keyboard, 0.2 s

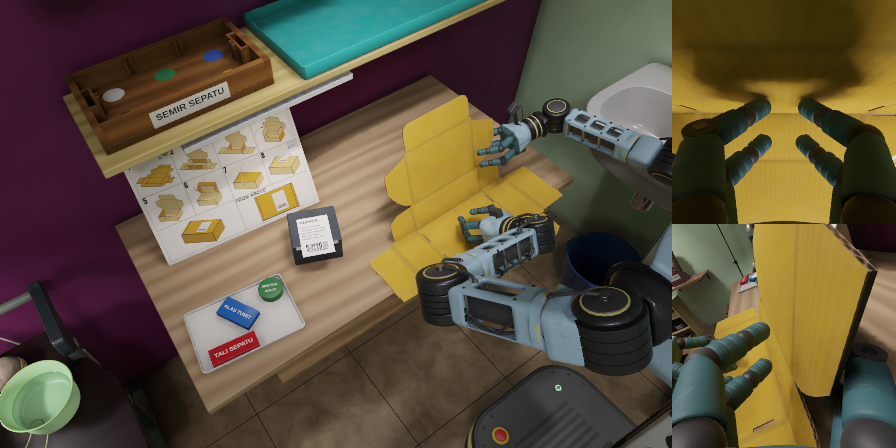R 317 913 946, -91 21 -37, -30 30 91, 22, tips 19 -19 131, 19 20 131, -19 19 131, -19 -19 131. L 282 996 791, -44 61 66, -83 0 -55, 21, tips 18 19 131, 19 -18 131, -19 -19 131, -19 19 131. Base. Camera 1786, -4 78 63, 100 5 0

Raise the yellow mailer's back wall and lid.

R> d13 s19 i11 q8 j3 x1 L> z2 thumb 0 -1 1
